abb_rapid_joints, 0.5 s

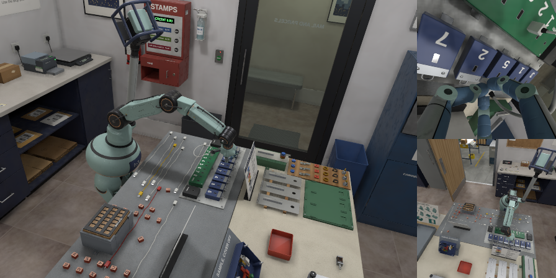R joints 5 47 59 31 70 -108, 633 62 970, 1 48 -88, -1 88 48, 5, tips 0 -5 142, 12 2 145, -13 2 145. Torso joints 274. Base. Camera 880 -1430 2023, -21 82 -53, 95 29 8
MoveAbsJ [5.2,47.4,59.5,31.3,70.5,-107.6], vmax, fine, tool0;
g_MoveTo 4.8;
Set_thumb [0.0,-5.3,141.8];
Set_index [12.4,2.2,144.9];
Set_middle [-13.1,2.4,144.9];
Set_torso [274.3];
Set_base [0.0,0.0,0.0];

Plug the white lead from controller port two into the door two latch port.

MoveAbsJ [5.3,48.1,60.4,31.7,69.0,-108.5], vmax, fine, tool0;
g_MoveTo 14.0;
Set_thumb [0.0,7.5,132.9];
Set_index [-16.7,-9.5,123.9];
Set_middle [15.9,-9.3,124.0];
Set_base [0.1,0.1,0.0];
